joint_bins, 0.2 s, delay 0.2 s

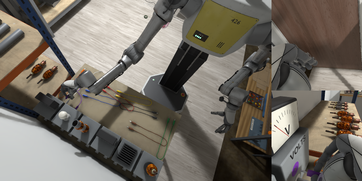R joints 21 17 14 72 -24 -64 97, 670 -584 874, 52 -1 -86, -3 -100 0, 0, tips 18 40 122, 20 62 123, 7 49 67, -11 46 60. L joints -32 26 -20 134 -16 -66 67, 332 326 848, 12 -17 -98, -82 -58 0, 104, tips 9 10 133, 25 -112 135, 7 -113 135, -11 -113 131. Torso joints 840. Base. Camera 763 -117 1720, -38 -12 -92, -48 88 8

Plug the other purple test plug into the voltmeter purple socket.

128 128 128 128 128 128 128 0 128 128 128 128 128 128 128 128 128 128 128 128 128 128 128 128 128 128 128 255 128 128 128 128 128 128 128 128 128 128 128 128 128 128 128 128
